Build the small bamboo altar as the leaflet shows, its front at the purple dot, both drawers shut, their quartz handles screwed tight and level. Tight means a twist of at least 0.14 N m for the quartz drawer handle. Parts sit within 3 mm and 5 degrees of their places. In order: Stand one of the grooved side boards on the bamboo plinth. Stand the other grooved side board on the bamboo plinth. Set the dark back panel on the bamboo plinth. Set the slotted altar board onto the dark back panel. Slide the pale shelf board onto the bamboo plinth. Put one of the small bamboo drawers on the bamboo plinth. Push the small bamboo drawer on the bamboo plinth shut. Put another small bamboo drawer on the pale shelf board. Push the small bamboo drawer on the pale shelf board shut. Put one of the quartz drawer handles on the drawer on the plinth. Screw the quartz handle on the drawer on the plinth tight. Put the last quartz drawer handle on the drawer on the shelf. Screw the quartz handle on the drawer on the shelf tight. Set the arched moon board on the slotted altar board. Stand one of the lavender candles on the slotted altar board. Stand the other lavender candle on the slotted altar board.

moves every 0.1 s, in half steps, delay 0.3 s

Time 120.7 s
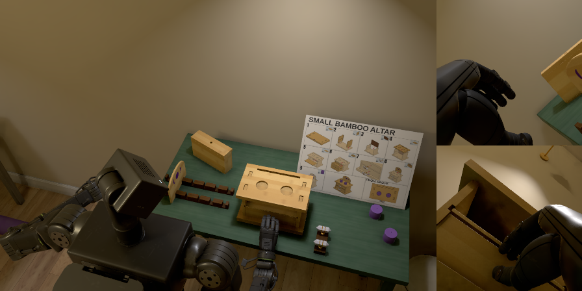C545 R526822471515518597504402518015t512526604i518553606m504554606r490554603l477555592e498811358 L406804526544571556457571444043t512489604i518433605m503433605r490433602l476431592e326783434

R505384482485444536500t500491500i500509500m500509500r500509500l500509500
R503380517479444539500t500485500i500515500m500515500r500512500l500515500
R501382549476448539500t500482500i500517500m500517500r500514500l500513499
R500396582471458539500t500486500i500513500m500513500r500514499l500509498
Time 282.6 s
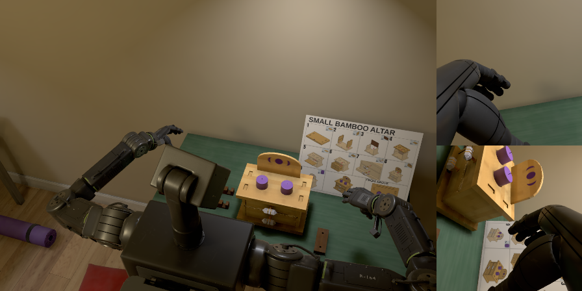C545 R596779452518592536427488568079t512493604i517585605m503585605r489586602l477585587e599723351 L449771529560578514491525404080t512507604i518414605m504415606r489414602l476415587e370758445

done
